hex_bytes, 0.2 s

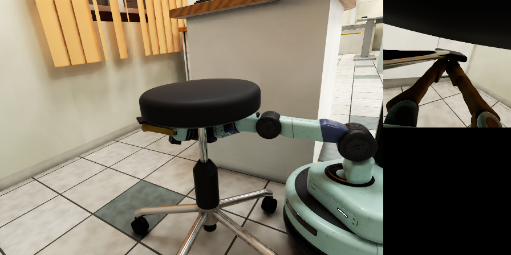R -161 221 644, -87 -34 -35, -37 1 93, 0. Camera 667, -3 35 94, 100 9 0

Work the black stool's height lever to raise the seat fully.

896801835800800800FFF
